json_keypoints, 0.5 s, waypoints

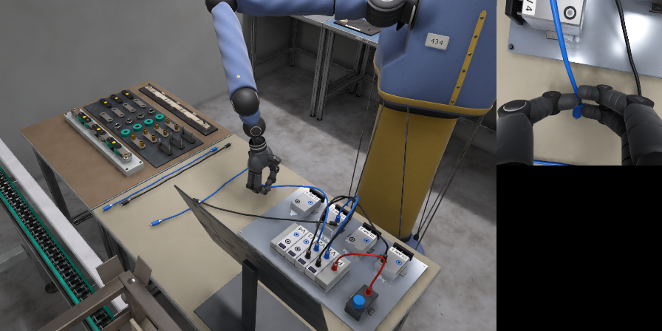R 465 -511 48, 5 22 -97, 93 -37 -3, 0, tips 0 -13 158, 15 6 158, -15 13 159. Base. Camera 1529 -247 1087, -73 -23 -65, -31 95 2
{"arm": {"points": [459.2, -537.2, 164.6, 455.8, -507.1, 48.1, 474.5, -514.4, 47.4], "thumb": [0.0, -13.2, 158.1], "index": [15.2, 6.0, 158.5], "middle": [-15.2, 12.9, 159.4]}, "base": [0.0, 0.0, 0.000]}

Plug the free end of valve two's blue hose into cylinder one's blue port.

{"arm": {"points": [432.2, -542.4, 184.4, 450.8, -454.3, 104.4, 469.7, -461.1, 103.8], "thumb": [0.0, 4.9, 145.6], "index": [15.2, -5.9, 150.0], "middle": [-15.2, -5.1, 150.1]}, "base": [0.0, 0.0, -0.001]}
